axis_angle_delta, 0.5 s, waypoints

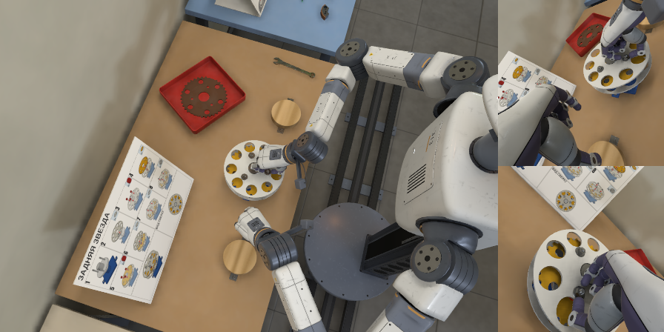R 473 -9 103, 0 0 -100, 98 18 0, 9, tips 17 30 107, 18 64 108, 7 44 74, -10 40 65, -21 39 58. L 459 197 196, 0 1 -100, -76 66 1, 49, tips 15 -3 124, 15 -91 125, 6 -44 74, -10 -40 66, -22 -39 60. Base. Camera 449 434 1321, 7 -34 -94, -96 -29 4

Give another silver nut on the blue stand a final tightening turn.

right position: -0.1 -2.0 5.0; rotation: 0.05 -0.02 1.00 0.5; gripper: 2.2; thumb: -0.1 -0.9 0.0; index: -0.1 0.8 0.0; middle: 0.0 0.0 0.0; ring: 0.0 0.0 0.1; little: 0.0 0.0 0.0
left position: 0.0 0.0 0.0; gripper: 4.9; thumb: 0.0 0.0 0.0; index: 0.0 0.0 0.0; middle: 0.0 0.0 -0.1; ring: 0.0 0.0 0.0; little: 0.0 0.0 0.0
base: 0.0 0.0 0.0
